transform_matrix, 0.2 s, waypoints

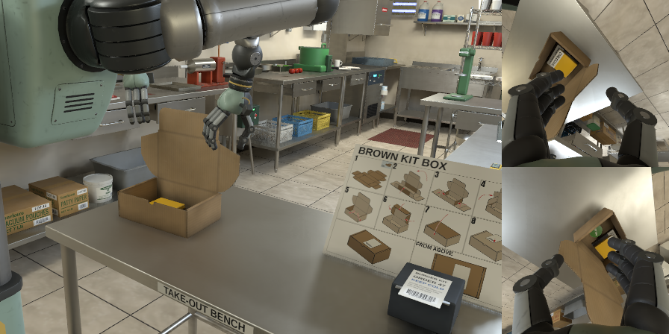R 536 -114 251, -6 19 -98, -82 54 16, 69, tips 0 -44 145, 23 42 147, 0 43 147, -23 41 146. L 575 225 266, -7 -21 -97, 79 59 -19, 65, tips 0 42 145, 23 -41 147, 0 -40 147, -23 -40 147. Base. Camera -449 -743 546, 83 47 -30, 50 -86 5
right matrix: -0.562 -0.825 -0.061 0.536 -0.818 0.543 0.189 -0.114 -0.123 0.157 -0.980 0.251; gripper: 0.069; thumb: 0.000 -0.044 0.145; index: 0.023 0.042 0.147; middle: 0.000 0.043 0.147; ring: -0.023 0.041 0.146
left matrix: -0.614 0.786 -0.072 0.575 0.779 0.589 -0.213 0.225 -0.125 -0.187 -0.974 0.266; gripper: 0.065; thumb: 0.000 0.042 0.145; index: 0.023 -0.041 0.147; middle: 0.000 -0.040 0.147; ring: -0.023 -0.040 0.147
base: 0.000 0.000 0.000

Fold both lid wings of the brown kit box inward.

right matrix: -0.610 -0.790 -0.062 0.570 -0.782 0.587 0.208 -0.115 -0.128 0.175 -0.976 0.262; middle: 0.000 0.044 0.147; ring: -0.023 0.042 0.146
left matrix: -0.615 0.785 -0.072 0.575 0.779 0.590 -0.214 0.226 -0.126 -0.188 -0.974 0.265; thumb: 0.000 0.043 0.145
